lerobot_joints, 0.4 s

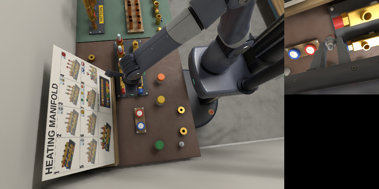R joints -16 38 88 -2 49 18, 516 125 130, 8 0 -100, -1 -100 0, 23. Torso joints 519. Base. Camera 507 369 801, -6 -31 -95, -99 12 3
{"j1.pos": -15.9, "j2.pos": 38.5, "j3.pos": 88.3, "j4.pos": -1.9, "j5.pos": 48.6, "j6.pos": 17.6, "grip.pos": 21, "t1.pos": 518.9, "forward.pos": 0.0, "left.pos": 0.0, "turn_left.pos": 0.0}

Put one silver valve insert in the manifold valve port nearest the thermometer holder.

{"j1.pos": -2.9, "j2.pos": 31.4, "j3.pos": 100.3, "j4.pos": -0.9, "j5.pos": 43.6, "j6.pos": 4.0, "grip.pos": 15, "t1.pos": 519.0, "forward.pos": -0.2, "left.pos": 0.0, "turn_left.pos": 0.0}
